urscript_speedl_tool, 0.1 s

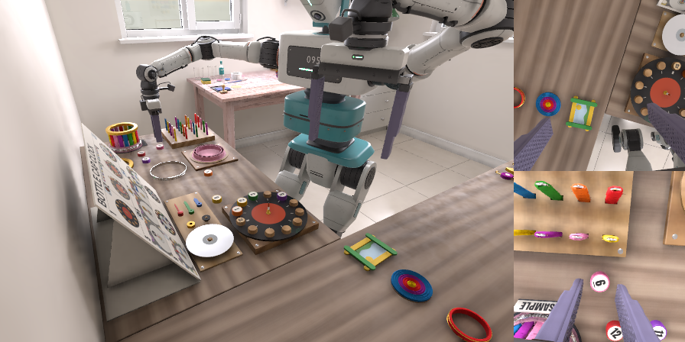R -411 483 1149, 1 100 0, 43 0 -90, 44. L 172 220 507, 0 100 0, -82 0 57, 128. Base. Camera 537, 0 49 87, 100 -1 0

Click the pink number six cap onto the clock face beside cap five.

speedl(in_tool([0.000, 0.000, 0.000, 0.00, 0.00, 0.00]), a=5) # right
rq_move(168) # right
speedl(in_tool([0.000, 0.000, 0.000, 0.00, 0.00, 0.00]), a=5) # left
rq_move(0) # left
set_base([0.000, 0.000, 0.00])
